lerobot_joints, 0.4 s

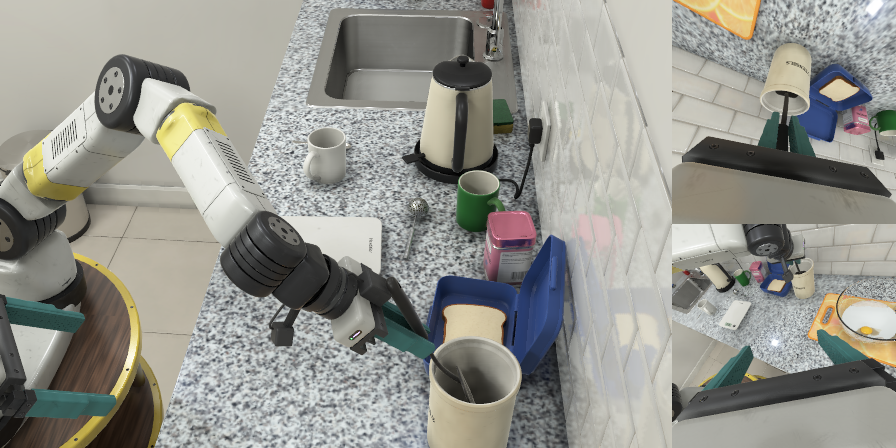R joints 27 -21 -14 117 37 74 98, 401 -274 1258, 55 48 -68, 56 -82 -13, 110. L joints -12 45 41 73 99 -69 -98, 768 -116 1149, 69 19 -70, -25 97 1, 18. Camera 762 -798 1929, -11 75 -65, 99 11 -3
{"right_j1.pos": 27.2, "right_j2.pos": -20.5, "right_j3.pos": -13.6, "right_j4.pos": 117.0, "right_j5.pos": 36.6, "right_j6.pos": 73.6, "right_j7.pos": 97.7, "right_grip.pos": 100, "left_j1.pos": -12.2, "left_j2.pos": 45.1, "left_j3.pos": 41.4, "left_j4.pos": 72.7, "left_j5.pos": 99.0, "left_j6.pos": -68.7, "left_j7.pos": -97.5, "left_grip.pos": 17}

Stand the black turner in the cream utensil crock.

{"right_j1.pos": 27.2, "right_j2.pos": -20.5, "right_j3.pos": -13.6, "right_j4.pos": 117.0, "right_j5.pos": 36.6, "right_j6.pos": 73.6, "right_j7.pos": 97.7, "right_grip.pos": 100, "left_j1.pos": -11.8, "left_j2.pos": 46.7, "left_j3.pos": 39.4, "left_j4.pos": 76.0, "left_j5.pos": 95.3, "left_j6.pos": -65.5, "left_j7.pos": -92.4, "left_grip.pos": 0}
